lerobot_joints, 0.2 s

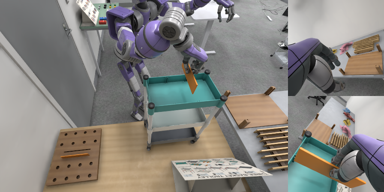R joints 104 43 -26 58 68 -107 -28, 557 -368 603, 0 0 -100, 82 57 0, 1, tips 15 38 124, 24 53 126, 6 55 126, -10 43 56. L joints 79 60 -24 109 68 -81 19, 525 284 576, 32 -9 -94, -91 25 -33, 36, tips 15 -21 124, 23 -72 126, 6 -72 125, -10 -40 66. Torso joints 499. Base. Camera 662 -845 989, -37 51 -77, 82 58 0
{"right_j1.pos": 104.2, "right_j2.pos": 42.8, "right_j3.pos": -25.9, "right_j4.pos": 58.0, "right_j5.pos": 68.0, "right_j6.pos": -106.8, "right_j7.pos": -28.4, "right_grip.pos": 1, "right_thumb_x.pos": 15.2, "right_thumb_y.pos": 38.4, "right_thumb_z.pos": 124.2, "right_index_x.pos": 24.4, "right_index_y.pos": 52.9, "right_index_z.pos": 125.8, "right_middle_x.pos": 6.0, "right_middle_y.pos": 55.0, "right_middle_z.pos": 125.6, "right_ring_x.pos": -10.0, "right_ring_y.pos": 43.0, "right_ring_z.pos": 56.1, "left_j1.pos": 78.8, "left_j2.pos": 59.9, "left_j3.pos": -24.1, "left_j4.pos": 109.4, "left_j5.pos": 68.0, "left_j6.pos": -80.7, "left_j7.pos": 19.1, "left_grip.pos": 37, "left_thumb_x.pos": 15.1, "left_thumb_y.pos": -21.4, "left_thumb_z.pos": 124.2, "left_index_x.pos": 23.4, "left_index_y.pos": -72.2, "left_index_z.pos": 125.6, "left_middle_x.pos": 6.1, "left_middle_y.pos": -72.3, "left_middle_z.pos": 125.1, "left_ring_x.pos": -9.8, "left_ring_y.pos": -40.3, "left_ring_z.pos": 65.8, "t1.pos": 499.3, "forward.pos": 0.0, "left.pos": 0.0, "turn_left.pos": 0.0}

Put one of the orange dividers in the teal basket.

{"right_j1.pos": 104.2, "right_j2.pos": 42.8, "right_j3.pos": -25.9, "right_j4.pos": 57.6, "right_j5.pos": 68.0, "right_j6.pos": -106.6, "right_j7.pos": -28.8, "right_grip.pos": 0, "right_thumb_x.pos": 17.9, "right_thumb_y.pos": 50.3, "right_thumb_z.pos": 120.2, "right_index_x.pos": 22.2, "right_index_y.pos": 45.3, "right_index_z.pos": 123.0, "right_middle_x.pos": 5.7, "right_middle_y.pos": 50.8, "right_middle_z.pos": 123.8, "right_ring_x.pos": -10.0, "right_ring_y.pos": 43.1, "right_ring_z.pos": 56.1, "left_j1.pos": 79.2, "left_j2.pos": 59.6, "left_j3.pos": -24.4, "left_j4.pos": 109.4, "left_j5.pos": 67.7, "left_j6.pos": -81.0, "left_j7.pos": 19.3, "left_grip.pos": 37, "left_thumb_x.pos": 15.2, "left_thumb_y.pos": -21.5, "left_thumb_z.pos": 124.2, "left_index_x.pos": 23.1, "left_index_y.pos": -72.7, "left_index_z.pos": 125.6, "left_middle_x.pos": 6.0, "left_middle_y.pos": -72.5, "left_middle_z.pos": 125.3, "left_ring_x.pos": -9.8, "left_ring_y.pos": -40.5, "left_ring_z.pos": 65.9, "t1.pos": 499.4, "forward.pos": -6.9, "left.pos": 10.8, "turn_left.pos": 1.8}
